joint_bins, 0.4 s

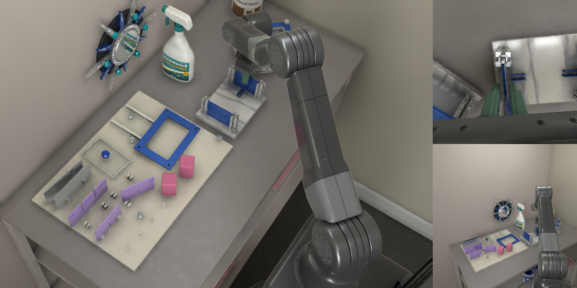R joints 34 65 54 0 61 -36, 570 -426 76, 0 1 -100, -3 100 1, 15. Torso joints 536. Base. Camera 77 642 1445, 26 -49 -83, -82 -57 8

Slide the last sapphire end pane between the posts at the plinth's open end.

128 127 129 128 127 128 35 128 128 128 128
